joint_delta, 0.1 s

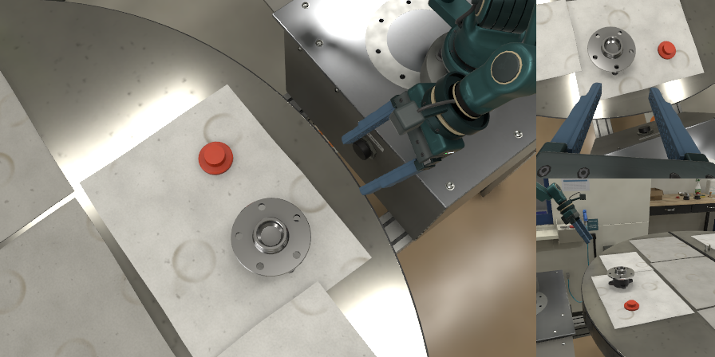R joints -40 -1 124 -42 51 -97, 295 52 231, 50 -26 -83, -33 -94 10, 60. Camera 512 198 879, -16 -29 -94, -81 59 -5

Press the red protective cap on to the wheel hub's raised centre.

R584554505345462630500
